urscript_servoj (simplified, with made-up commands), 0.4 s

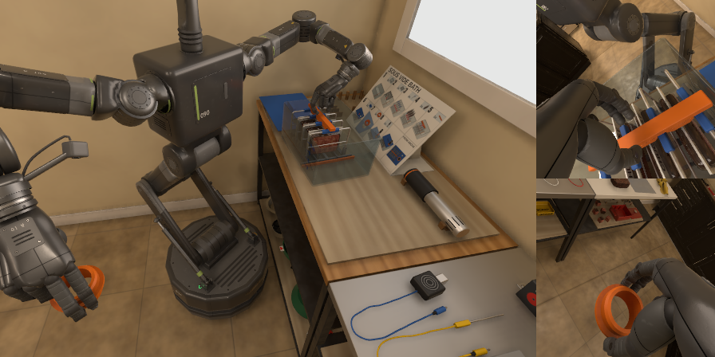R joints 40 120 -36 106 108 -51 10, 350 -550 296, 0 0 -100, 98 -18 0, 67, tips 15 6 124, 24 88 125, 6 88 126, -10 43 56, -22 42 51. L joints 8 100 -8 111 -46 93 74, 259 385 191, 1 0 -100, 56 83 0, 34, tips 15 -22 124, 23 -71 125, 7 -72 126, -10 -40 66, -22 -39 60. Torso joints 284. Base. Camera 705 -554 719, -44 61 -66, 79 62 4
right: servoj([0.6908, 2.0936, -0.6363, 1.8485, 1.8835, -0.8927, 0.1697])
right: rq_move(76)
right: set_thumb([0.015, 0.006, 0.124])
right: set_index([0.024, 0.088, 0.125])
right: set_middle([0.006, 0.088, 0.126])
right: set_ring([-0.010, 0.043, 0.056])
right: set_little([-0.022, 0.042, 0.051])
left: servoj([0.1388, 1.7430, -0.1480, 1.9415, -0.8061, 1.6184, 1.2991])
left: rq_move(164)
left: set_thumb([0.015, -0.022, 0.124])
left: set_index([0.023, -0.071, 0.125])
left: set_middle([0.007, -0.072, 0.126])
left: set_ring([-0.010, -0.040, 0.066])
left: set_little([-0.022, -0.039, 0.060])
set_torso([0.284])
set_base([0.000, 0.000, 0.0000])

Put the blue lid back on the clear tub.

right: servoj([0.6919, 2.0951, -0.6350, 1.8487, 1.8852, -0.8943, 0.1692])
right: rq_move(115)
right: set_thumb([0.015, 0.022, 0.123])
right: set_index([0.023, 0.081, 0.125])
right: set_middle([0.007, 0.080, 0.125])
right: set_ring([-0.010, 0.044, 0.055])
right: set_little([-0.021, 0.041, 0.051])
left: servoj([0.4572, 1.9803, -0.5071, 1.9591, -0.6559, 1.6465, 1.1140])
left: set_thumb([0.015, -0.023, 0.125])
left: set_middle([0.007, -0.072, 0.125])
left: set_little([-0.021, -0.039, 0.060])
